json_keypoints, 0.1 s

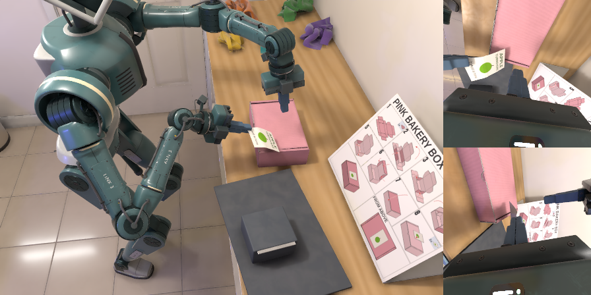R 470 -86 167, 87 27 -40, 37 16 91, 0. L 580 -43 216, 15 -8 -99, 96 25 13, 0. Base. Camera 464 -836 917, -6 67 -74, 100 6 -3
{"right": {"points": [365.0, -118.7, 214.9, 466.2, -87.6, 157.5, 473.7, -84.5, 175.8]}, "left": {"points": [561.6, -33.4, 334.1, 589.1, -40.1, 217.1, 570.0, -45.2, 214.6]}, "base": [0.0, 0.0, 0.000]}

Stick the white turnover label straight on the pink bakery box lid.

{"right": {"points": [365.2, -118.6, 214.8, 466.3, -87.6, 157.2, 473.9, -84.4, 176.0]}, "left": {"points": [561.8, -33.2, 334.1, 589.8, -39.7, 217.1, 569.9, -45.0, 214.5]}}
